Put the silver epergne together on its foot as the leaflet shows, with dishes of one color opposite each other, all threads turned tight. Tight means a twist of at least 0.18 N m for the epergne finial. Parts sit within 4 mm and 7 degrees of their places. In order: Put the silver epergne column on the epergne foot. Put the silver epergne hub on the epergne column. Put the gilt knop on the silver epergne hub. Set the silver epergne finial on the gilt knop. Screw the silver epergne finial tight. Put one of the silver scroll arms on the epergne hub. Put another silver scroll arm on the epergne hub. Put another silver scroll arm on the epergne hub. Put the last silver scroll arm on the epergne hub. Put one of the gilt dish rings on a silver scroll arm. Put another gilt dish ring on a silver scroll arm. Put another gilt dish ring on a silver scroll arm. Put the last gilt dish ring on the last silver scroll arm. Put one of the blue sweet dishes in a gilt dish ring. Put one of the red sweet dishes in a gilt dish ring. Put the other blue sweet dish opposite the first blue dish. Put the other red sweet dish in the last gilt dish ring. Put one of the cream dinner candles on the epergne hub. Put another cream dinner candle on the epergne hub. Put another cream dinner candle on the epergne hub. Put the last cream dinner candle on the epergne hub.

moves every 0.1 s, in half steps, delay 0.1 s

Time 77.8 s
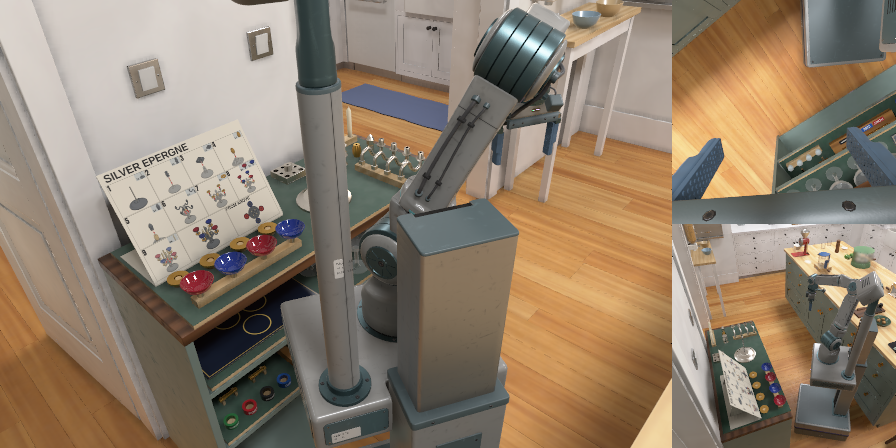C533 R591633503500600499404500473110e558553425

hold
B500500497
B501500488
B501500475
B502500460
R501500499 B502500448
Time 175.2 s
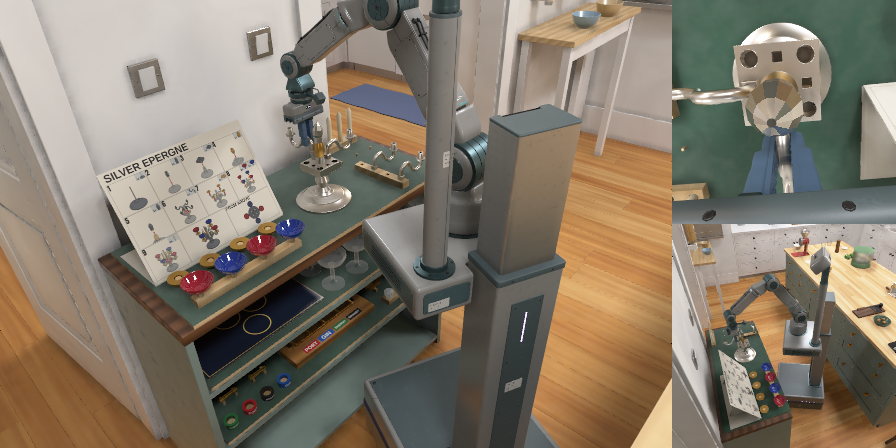C533 R469664603504600496430500429011e526561557

R501512499
R501512499
R500512500
R501510499
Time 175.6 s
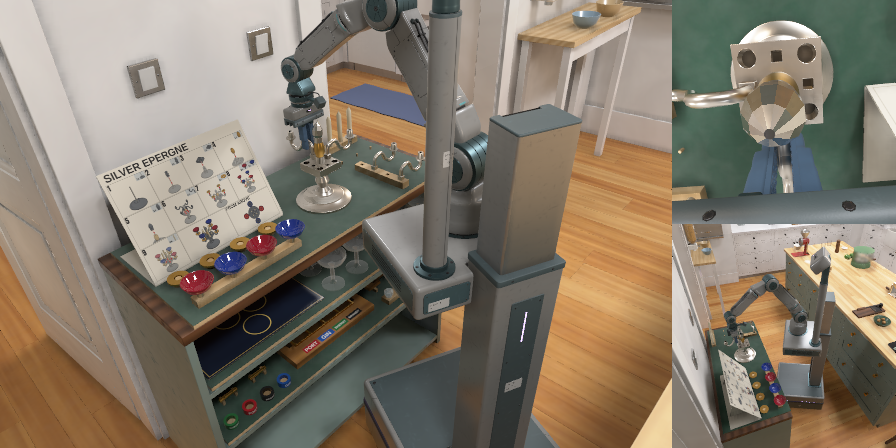C533 R469666603504600497430501429011e525561558

hold
hold
R500500500
hold
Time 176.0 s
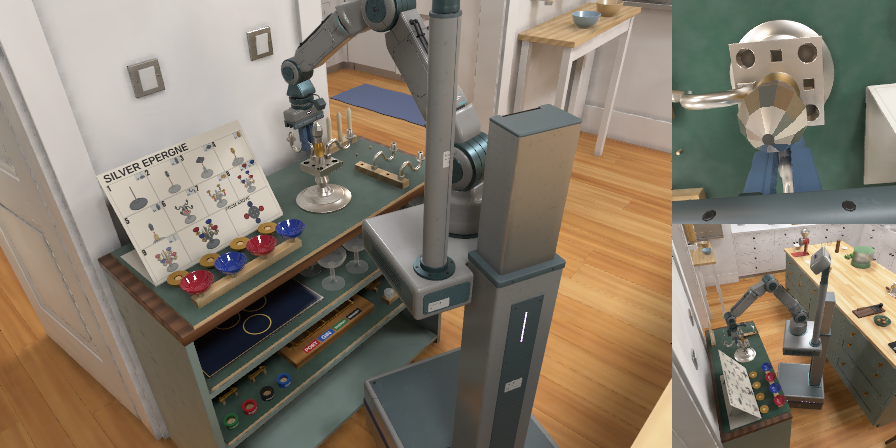C533 R469667603504600496430501429011e525562558

hold
hold
R500500500500500500519
hold
hold
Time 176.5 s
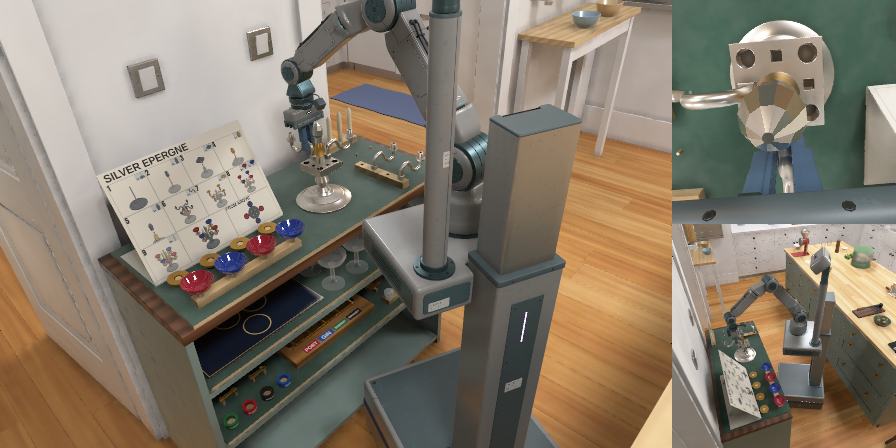C533 R469667603505600496430501429030e525562558

hold
R500494500
R500476500
R500456508500496503500
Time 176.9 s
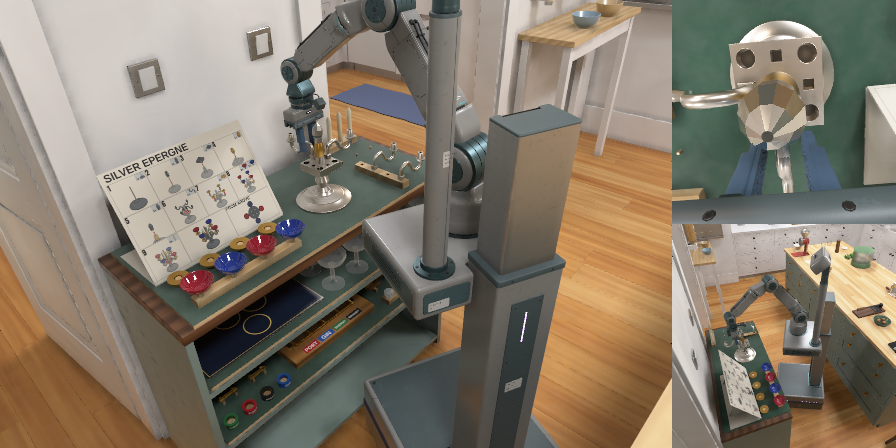C533 R469666603505600496430501429030e525562558

R503436532502484504500
R515436555503470503500
R542452566502458504500
R570474565503450506500
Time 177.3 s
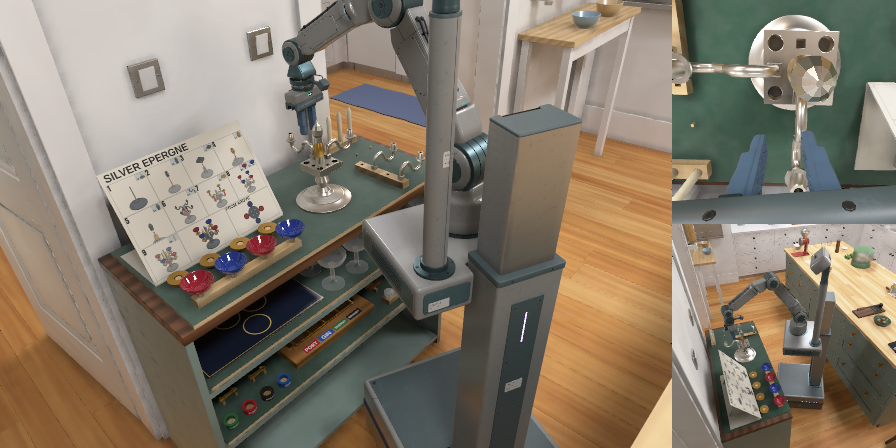C533 R471654610503600498441500419030e529560558

R591488555503444508500
R598498545503440508500
R602502537502442507500
R605510534502444507500
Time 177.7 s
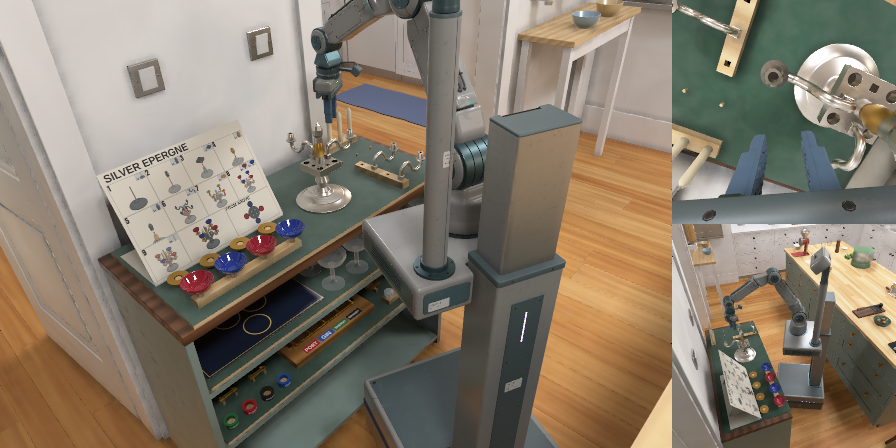C533 R489652621498600499476499403030e540557560

R602518529502446507500
R601530523500444508500
R597542516499444507500
R595552512497444506500
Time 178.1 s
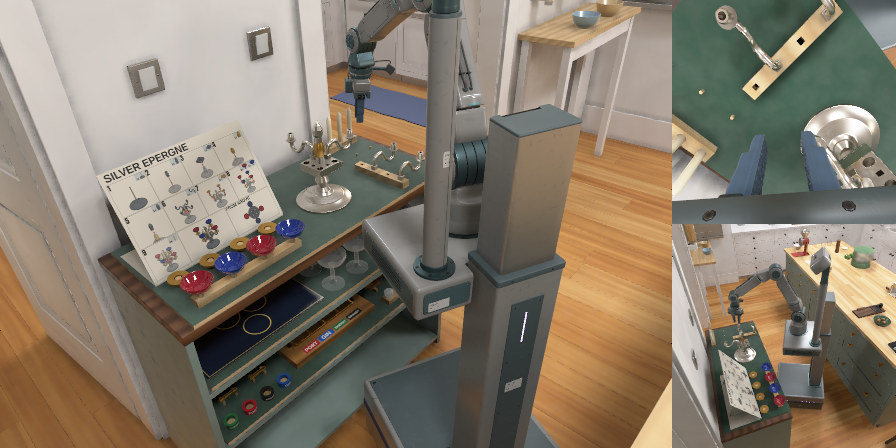C533 R510657626492600498515499401030e552554561

R589560507497446506500
R585566503496446507500
R585568500496448507500
R579564500497452506500
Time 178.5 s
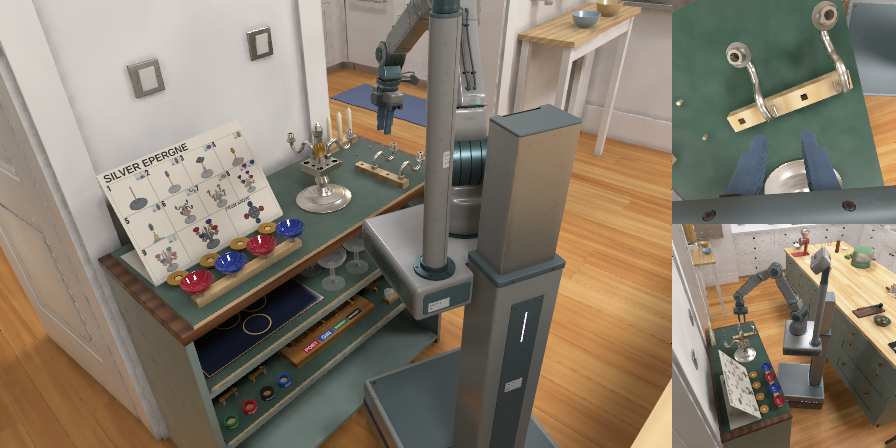C533 R528669627489599492551498414030e561557567

R562552501499462504500
R540536499499472504500
R520516499
R506504500500496500500
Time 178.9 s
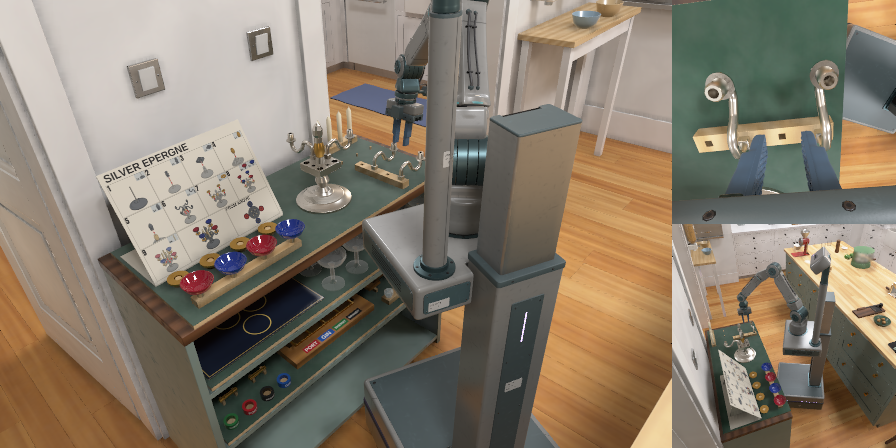C533 R539679626488598487571500429030e570561573

R500498500
hold
R503502497
R505506483
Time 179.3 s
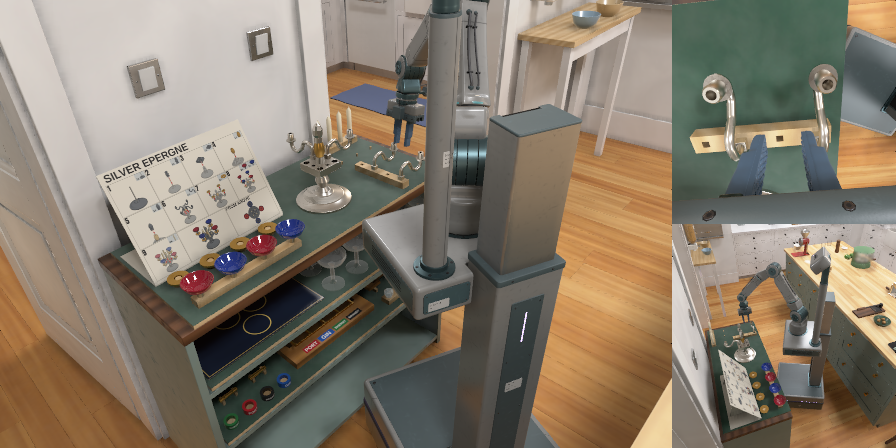C533 R540679626488599488571499429030e570561573

R507512466
R512520446
R515530440500498497500
R511538453
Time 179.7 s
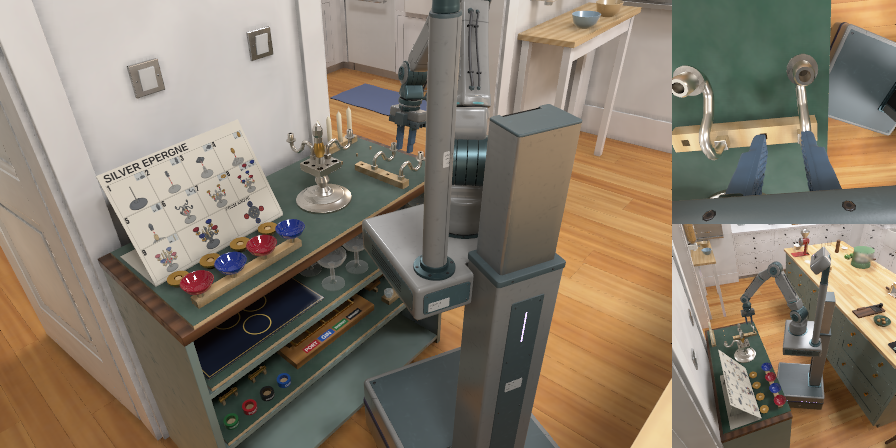C533 R542682618488599488571499429030e571560571

R503544473
R500544489
R498536496
R500520497
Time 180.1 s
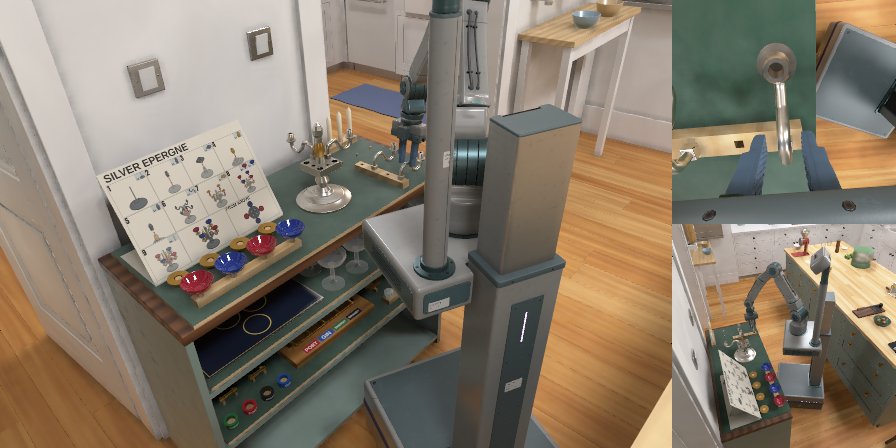C533 R542691613490599487571499430030e570561573

hold
hold
R500500500500500500470
hold
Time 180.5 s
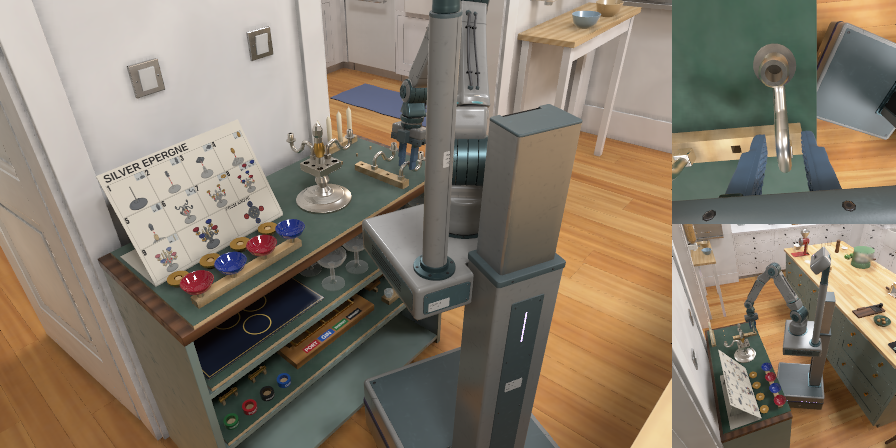C533 R542692613490599488571499430030e570562575

hold
hold
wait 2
R500480500
R497460497500502500500
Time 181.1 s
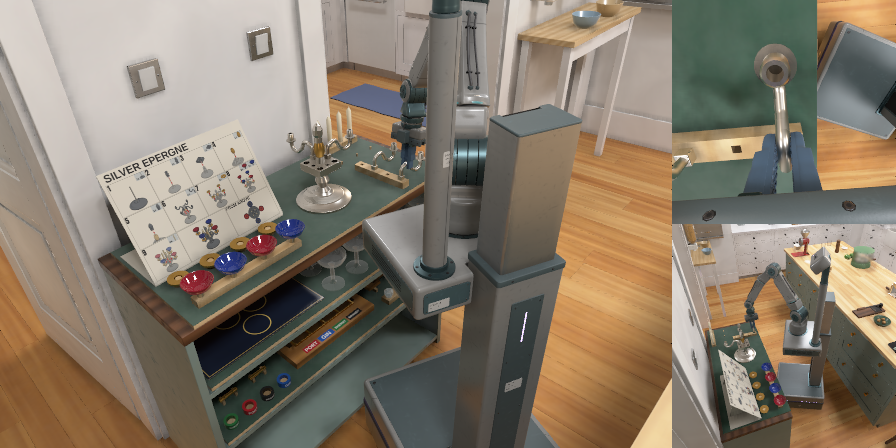C533 R542692613490599487571499430011e570562575

R485438481500516500500
R472432460500534500500
R455438439500550500500
R444452428500560500500
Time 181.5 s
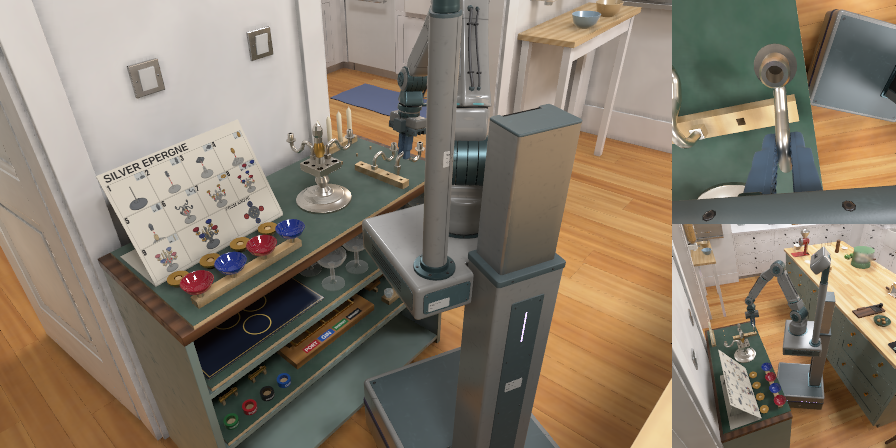C533 R538680608488599490559499420011e569556565

R435458429501566499500
R431458433501568499500
R426458439500568500500
R420458448497568500500
